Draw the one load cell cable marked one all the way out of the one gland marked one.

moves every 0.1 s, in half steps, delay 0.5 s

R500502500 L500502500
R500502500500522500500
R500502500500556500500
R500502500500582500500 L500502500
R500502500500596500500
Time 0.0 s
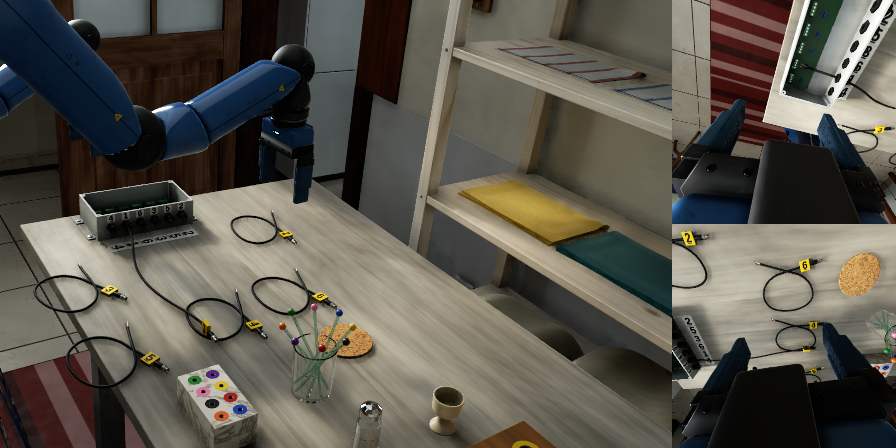C527 R488644561500600500564500424094e433605506 L379657624500600500565500424094e333623562

R500502500500598500500
R500502500500594500500
R489512486499574496500
R472528464494544491500
R458544443490528488500
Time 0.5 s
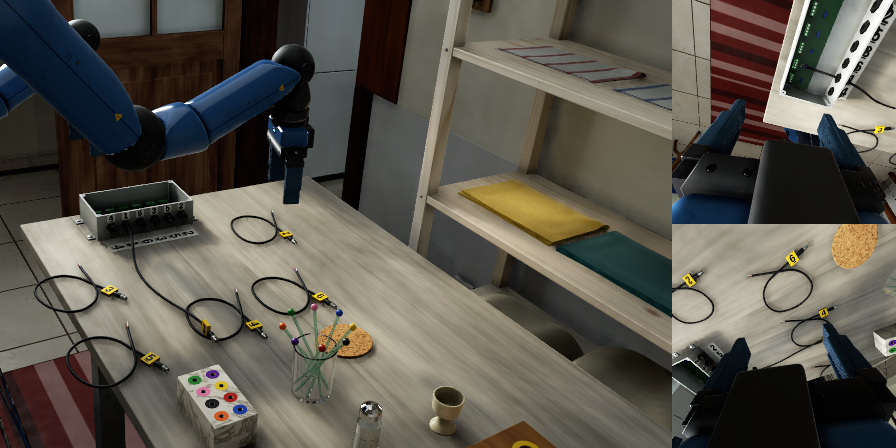C527 R488644561500600500514500401094e433605506 L379657624500600500565500424094e333623562

R448550431489528484500
R443556426487530483500
R443558426485530483500
R445562426485530483500
R447564429485530483500
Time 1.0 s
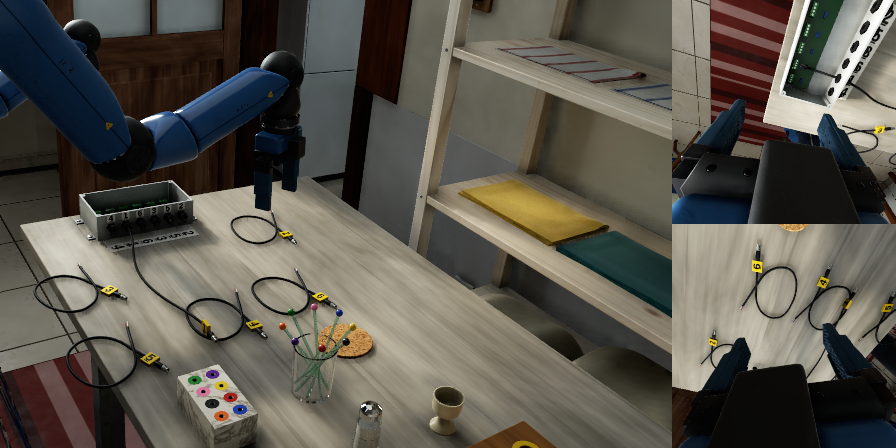C527 R485647556504600496458498409094e429608504 L379657624500600500565500424094e333623562

R450568433485530483500
R453574438485530483500
R465572450489526486500
R479560472492520488500
R492540488495512493500
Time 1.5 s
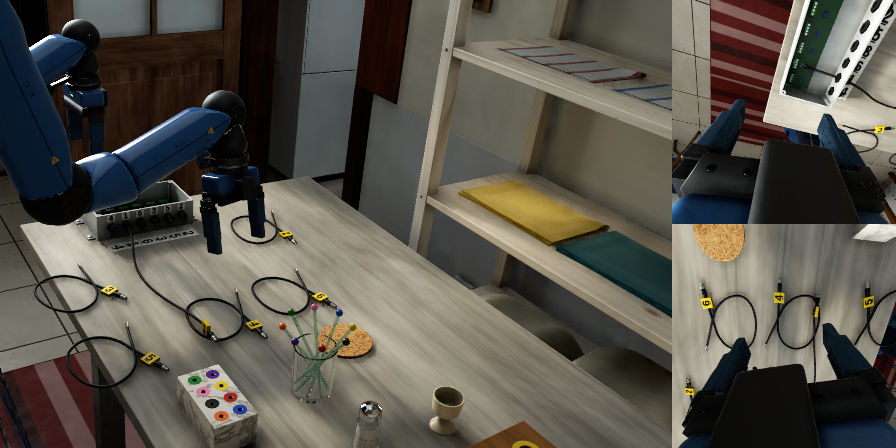C527 R468665534518596479431497427094e407621485 L379657624500600500565500424094e333623562

R498518498
hold
hold
R500504500500500500473
R498516500500502500500
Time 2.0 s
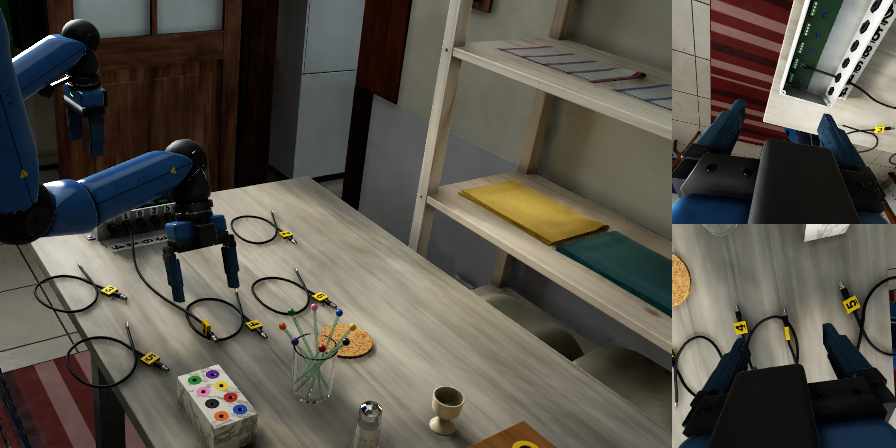C527 R460681523524591465417500444094e400623478 L379657624500600500565500424094e333623562

R498528502500502502460
R499540504500502502460
R499550504500502500460
R498548502500502500460
R498540500500500500467
R500530500500500500500
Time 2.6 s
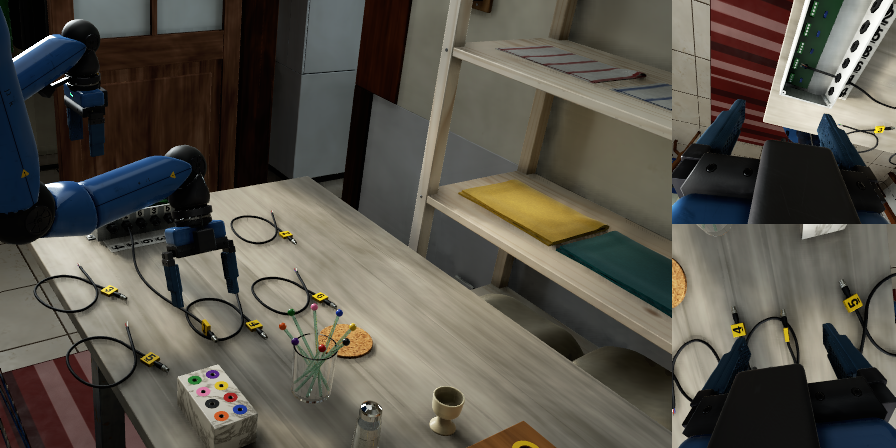C527 R460683523523591465417500445094e401623478 L379657624500600500565500424094e333623562

R500518500
R500510500
hold
hold
R500502500500500500469
